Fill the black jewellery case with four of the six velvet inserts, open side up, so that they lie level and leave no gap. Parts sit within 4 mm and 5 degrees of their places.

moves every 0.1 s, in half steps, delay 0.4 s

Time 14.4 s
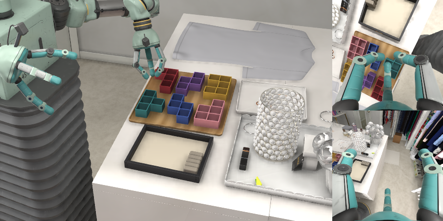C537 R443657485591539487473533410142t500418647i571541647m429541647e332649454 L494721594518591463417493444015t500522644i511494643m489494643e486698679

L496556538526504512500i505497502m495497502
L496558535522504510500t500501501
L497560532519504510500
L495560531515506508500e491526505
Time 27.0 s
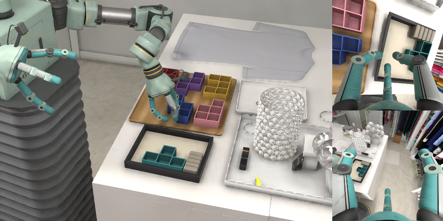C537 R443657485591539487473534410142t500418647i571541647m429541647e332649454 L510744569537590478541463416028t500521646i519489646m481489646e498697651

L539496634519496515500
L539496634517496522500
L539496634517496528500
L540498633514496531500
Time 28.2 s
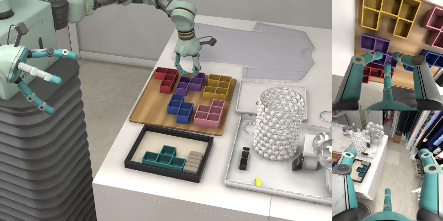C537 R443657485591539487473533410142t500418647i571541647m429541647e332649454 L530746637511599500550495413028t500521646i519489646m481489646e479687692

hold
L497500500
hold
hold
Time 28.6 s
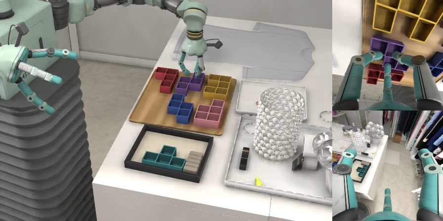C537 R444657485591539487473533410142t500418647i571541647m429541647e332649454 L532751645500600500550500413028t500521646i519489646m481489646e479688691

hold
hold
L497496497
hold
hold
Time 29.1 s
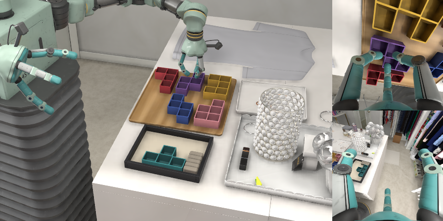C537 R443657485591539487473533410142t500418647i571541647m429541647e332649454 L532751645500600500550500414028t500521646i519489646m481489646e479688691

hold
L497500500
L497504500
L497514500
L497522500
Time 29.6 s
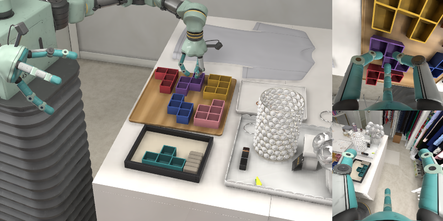C537 R443657485591539487473533410142t500418647i571541647m429541647e332649454 L532751644500600500550500414028t500521646i519489646m481489646e479688691

L497528500
L497528500t500496500i497502500m503502500
L497524500i496502500m504502500
L497516500t500495500m504502500
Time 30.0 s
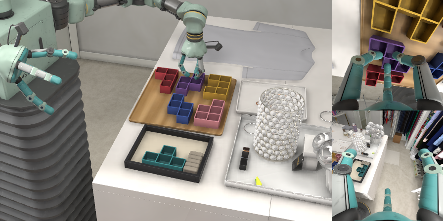C537 R443657485591539487473533410142t500418647i571541647m429541647e332649454 L532753644500600500550500414028t500521646i519489646m481489646e479689691

L499508501t500495500i496502500m504502500
L497502503t500496500i496502500m504503500
L496498504t500495500i496502500m504503500
L494496505t500495500i499500500m500500499
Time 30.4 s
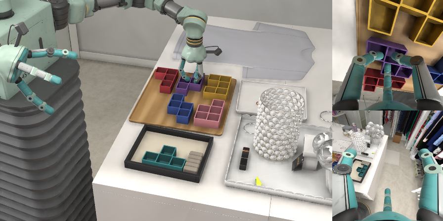C537 R443657485591539487473533410142t500418647i571541647m429541647e332649454 L531758644500600500550500414021t500518646i516491646m484491646e479691691

Lt500495500i500499500m500499500
L497498503t500495500
Lt500495500
Lt500499500i497501499m503501499
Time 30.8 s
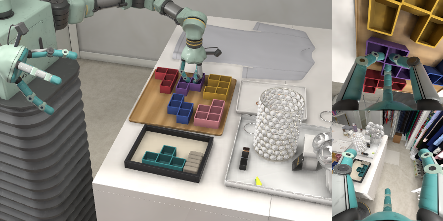C537 R443657485591539487473533410142t500418647i571541647m429541647e332649454 L531759644500600500550500414014t500513646i514492647m487493647e479691691

Lt500497497i493504496m507504496
Lt500494495i488507493m512507493
Lt500491494i485509491m515508491
Lt500493496i486507492
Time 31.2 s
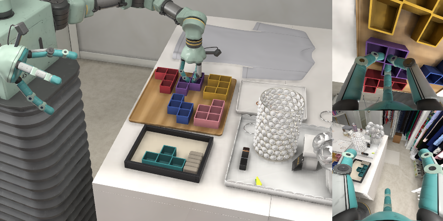C537 R443657485591539487473533410142t500418647i571541647m429541647e332649454 L531759645500600500550500414010t500506647i514492647m486492647e478691691

L497490500i486506493
L497480500
L497462500
L497446500
L496434496
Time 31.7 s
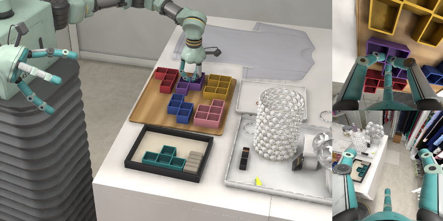C537 R443657485591539487473533410142t500418647i571541647m429541647e332649454 L531759645500600500550500414004t500504644i512495645m488495645e478691691

L492432485
L482446462501502501500
L473462436
L462480406499502501500
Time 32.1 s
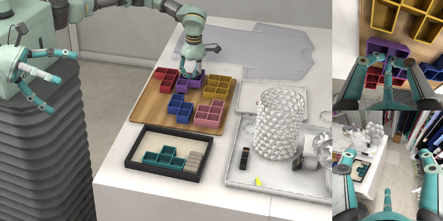C537 R443657485591539487473533410142t500418647i571541647m429541647e332649454 L531754645500600500550500414004t500504644i512495645m488495645e478689692

L455490385
L447496373499502501500
L444496370499502501500
L444496368
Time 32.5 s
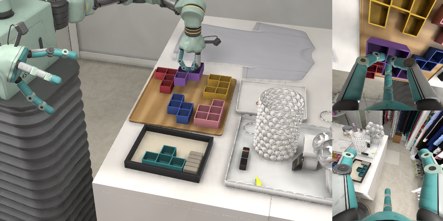C537 R443657485591539487473533410142t500418647i571541647m429541647e332649454 L529745641500600500550500413004t500504644i512495645m488495645e480686690

L446498369497502500500
L446498369
L444498370497504500500
L444496370
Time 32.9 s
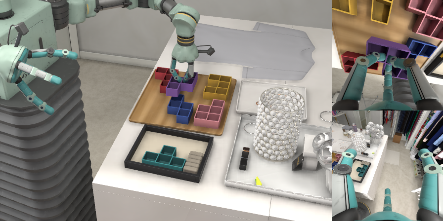C537 R443657485591539487473533410142t500418647i571541647m429541647e332649454 L521744619499600499549500413004t500504644i512495645m488495645e487688680

L446496369
L446496369496502501500
L446498369
L446498372496502501500
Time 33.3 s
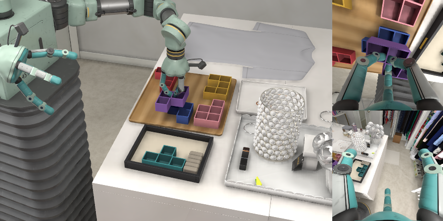C537 R443657485591539487473533410142t500418647i571541647m429541647e332649454 L512744596499600499548499412004t500504644i512495645m488495645e495690665

L447500376
L453504389497502500500
L460510407i486505493m515505493
L471514437
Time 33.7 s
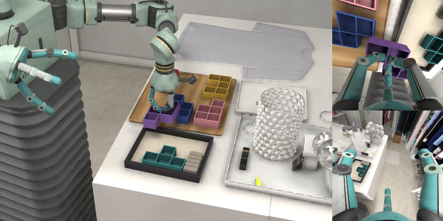C537 R443658484591539487473533410142t500418647i571541647m429541647e332649454 L503744573499600497547498412004t500504644i512495645m488495645e500692644

L482514465
L494510487
L497506497
hold
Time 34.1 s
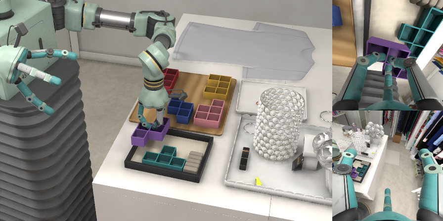C537 R443658484591539487473534410142t500418647i571541647m429541647e332649454 L496745554499600496546497411004t500504644i512495645m488495645e500693624

hold
hold
hold
hold
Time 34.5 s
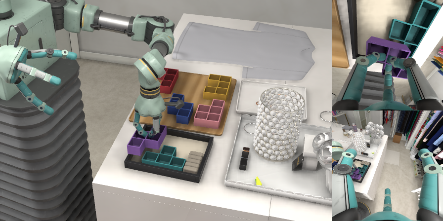C537 R443657484591539487473534410142t500418647i571541647m429541647e332648455 L493747547499600496545497411004t500504644i512495645m488495646e499695619

L500496506
hold
L500496506
hold
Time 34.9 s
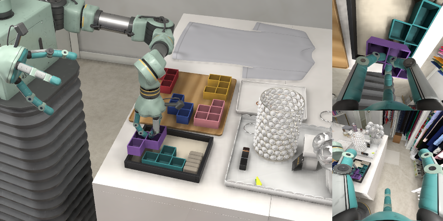C537 R443658484591539487473534410142t500418647i571541647m429541647e332649454 L493748547499600496545497411004t500504644i512495645m488495646e499695619

hold
L498500504505500503500
L498502507510500505500
L498508507
L498514504504500502500
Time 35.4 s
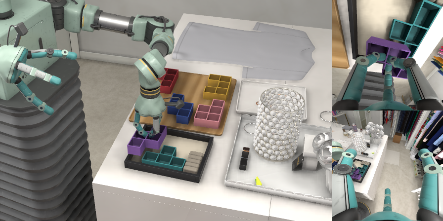C537 R443657484591539487473534410142t500418647i571541647m429541647e332649455 L493747547499600496545497411004t500504644i512495645m488495646e499695620

L498518504
L500516503
L500510503
L503506503t500494497i485505492m515505492
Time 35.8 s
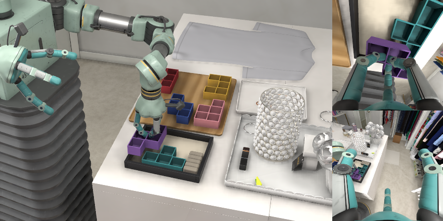C537 R443658484591539487473534410142t500418647i571541647m429541647e332649454 L493748548497600500546501411004t500504644i512495645m488495646e499694618

L501504501
L501502501
hold
L500498503
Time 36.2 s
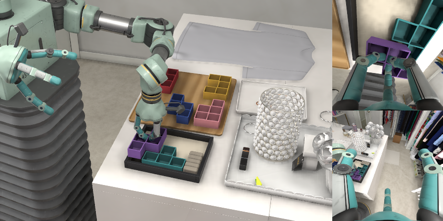C537 R443658484591539487473534410142t500418647i571541647m429541647e332649455 L493751548496600501546502411004t500504644i512495645m488495646e499696618

L500496503
hold
hold
L500498503
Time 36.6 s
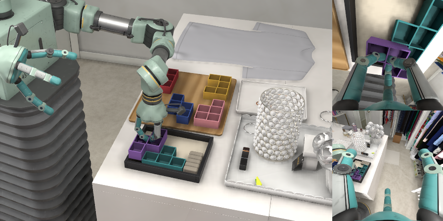C537 R443658484591539487473534410142t500418647i571541647m429541647e332649455 L494752548497600500545502411004t500504644i512495645m488495646e499696618

L500502503499502499500
L499506501
L497508503
L497510503
L499514501
L499516501
L497516500
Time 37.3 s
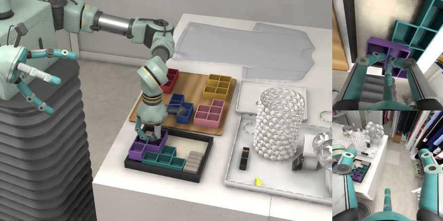C537 R443658484591539487473534410142t500418647i571541647m429541647e332649455 L494753548497600500545502411004t500504644i512495645m488495646e499697618

L497514500
L496512498
L497508500
L499506501
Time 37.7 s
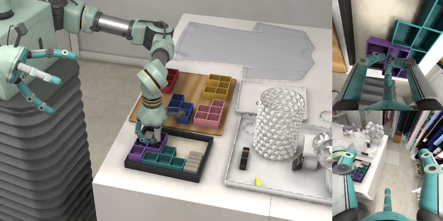C537 R443658484591539487473534410142t500418647i571541647m429541647e332649455 L494755548497600500545501411004t500504644i512495645m488495646e498698618

hold
Li485505492m515505491
hold
hold
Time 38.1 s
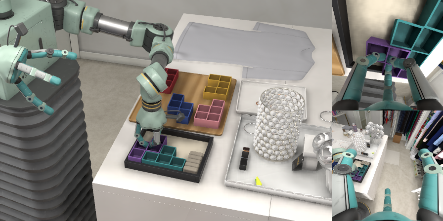C537 R443658484591539487473534410142t500418647i571541647m429541647e332649455 L493758547497600500545501411004t500504644i512494645m488495646e498700618

Lt500495497
Lt500496498i489503495m512504494
Lt500499499i496501498m504501498
L499498501t500501500i501500500m499500500
Lt500502500i502499500m498499500
Lt500503500i503498500m498498500
Lt500505500i503498500m497498500
Lt500513501i508495500m492494500
Lt500513502i507495501m493495501
Li503497501m497497501
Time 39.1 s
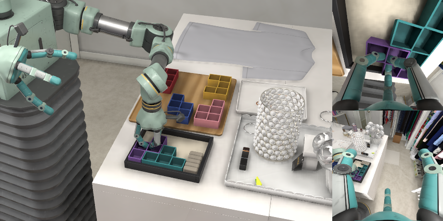C537 R443658484591539487473534410142t500418647i571541647m429541647e332649455 L493759547497600500545501411008t500505644i514494646m486494646e498700617

Lt500504501i499500501m501500501
L500496503
L501490501t500501500
L501482501i499500500
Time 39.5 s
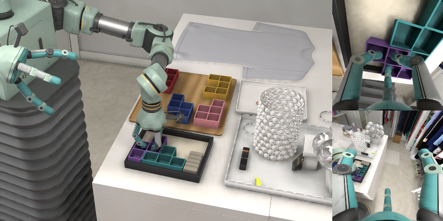C537 R443658484591539487473534410142t500418647i571541647m429541647e332649455 L493759547497600500545501411028t500518646i521489646m479489646e498700617

L499464501
L499448501
L501436507497498497500
L509434516493498493500e507472520
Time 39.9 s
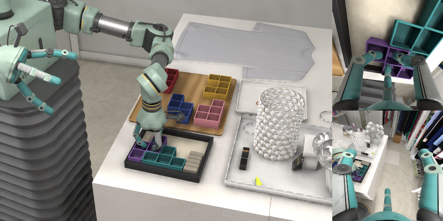C537 R443658484591539487473534410142t500418647i571541647m429541647e332649455 L493758547497600500545501411027t500521646i519490647m481489647e498700617

L524446540487498485500
L543464566480498478500
L562482594478498469500
L575492612478498463500
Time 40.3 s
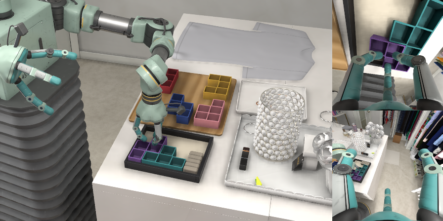C537 R443658484591539487473534410142t500418647i571541647m429541647e332649455 L494750547498600499545500411027t500521646i519489647m481490647e499695617

L585496623481498458500
L587498626484496455500
L589500624491494457500
L587500623498494462500
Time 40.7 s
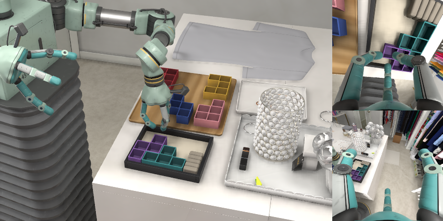C537 R443658484591539487473534410142t500418647i571541647m429541647e332648454 L500744556510599490545487412027t500521646i519489647m481490647e500693632

L590498623506494473500
L590498623512494489500
L595498622516494510500
L596496621520496525500
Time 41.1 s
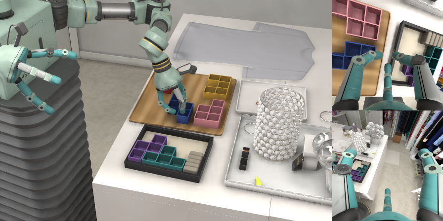C537 R443657485591539487473534410142t500418647i571541647m429541647e332649454 L518744579537591481541466415027t500521646i519489647m481490647e496694658

L596498618519496539500
L591500615517496546500
L583510603514496549500
L571520589509498546500
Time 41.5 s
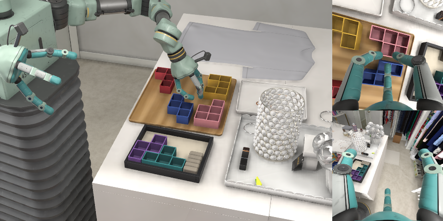C537 R443657485591539487473533410142t500418647i571541647m429541647e332649454 L534744600542590489542470414027t500521646i519489647m481490647e490692674

L550528563506500537500
L529530539501500526500
L510522518502500514500
L502514509
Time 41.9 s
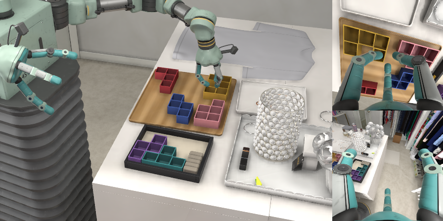C537 R443657485591539487473533410142t500418647i571541647m429541647e332649454 L548745618519598498549489413027t500521646i519489647m481490647e491687673

hold
hold
hold
hold
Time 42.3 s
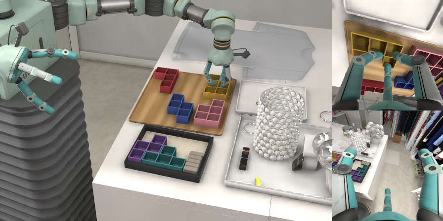C537 R444658485591539487473533410142t500418647i571541647m429541647e332649454 L554750626500600500550500413027t500521646i519489647m481490647e495687665

hold
hold
L496498498
hold
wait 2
